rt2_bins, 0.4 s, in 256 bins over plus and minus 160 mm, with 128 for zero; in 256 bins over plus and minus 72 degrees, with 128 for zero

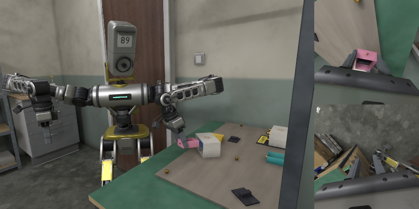R 349 -270 155, 0 0 -100, -89 -45 0, 36. L 337 279 95, 3 36 -93, -95 -29 -14, 55. Base. Camera 1082 121 434, -97 7 -21, 8 100 -3

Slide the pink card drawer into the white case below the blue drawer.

0 128 128 128 128 128 128 171 101 125 105 133 142 103 133 128 128 128
